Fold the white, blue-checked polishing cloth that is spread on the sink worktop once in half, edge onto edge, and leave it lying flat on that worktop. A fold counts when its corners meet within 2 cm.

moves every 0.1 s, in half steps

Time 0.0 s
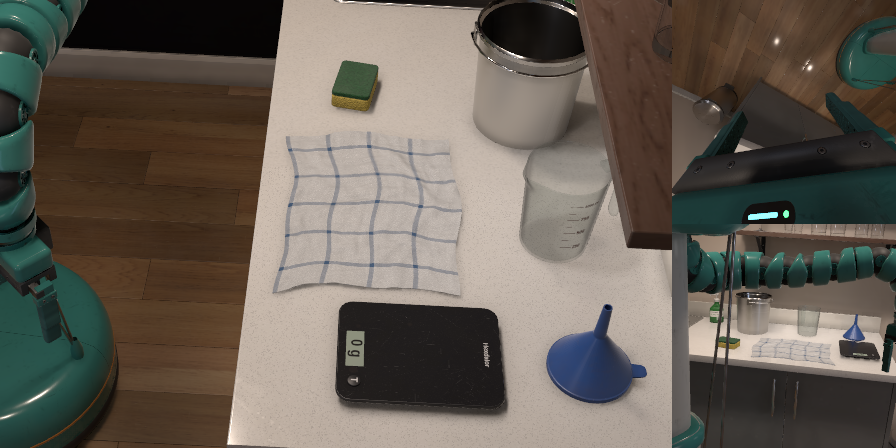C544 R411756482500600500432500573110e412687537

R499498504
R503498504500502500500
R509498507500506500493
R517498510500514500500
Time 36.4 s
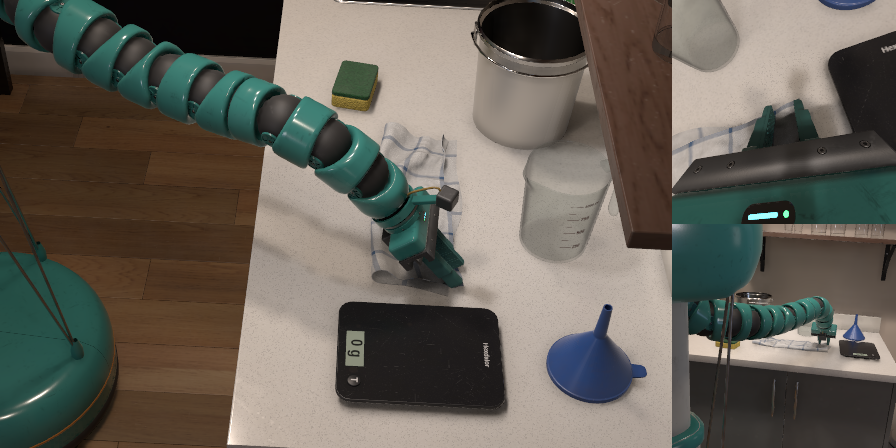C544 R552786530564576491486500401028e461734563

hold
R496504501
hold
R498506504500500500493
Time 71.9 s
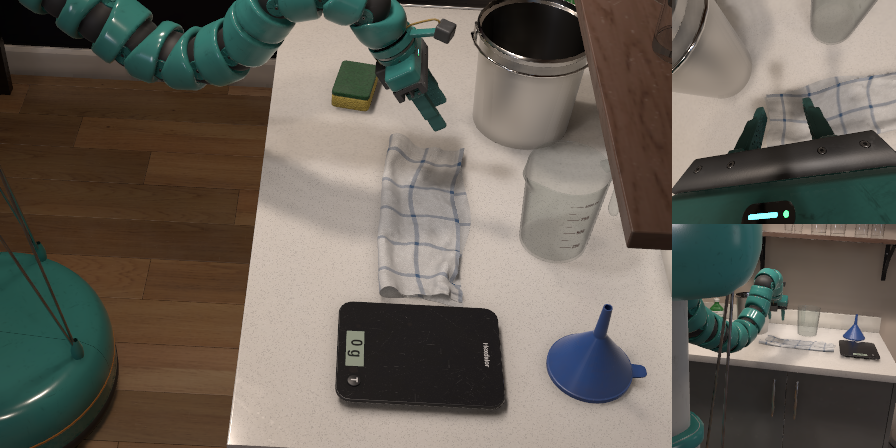C544 R547760588554584496493500400051e469739601

hold
hold
hold
hold
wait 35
done
